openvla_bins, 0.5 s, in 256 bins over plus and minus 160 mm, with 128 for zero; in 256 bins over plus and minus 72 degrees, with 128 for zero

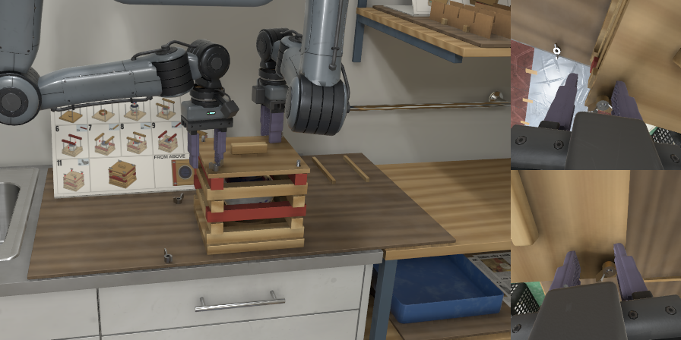R 36 -85 1436, -4 93 38, -34 -37 87, 44. L -101 -22 1270, -4 93 38, 92 -11 38, 44. Base. Camera 680, 4 -92 -38

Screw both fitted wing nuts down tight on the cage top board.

140 124 140 137 124 128 119 142 133 118 131 129 119 119 128 128 128
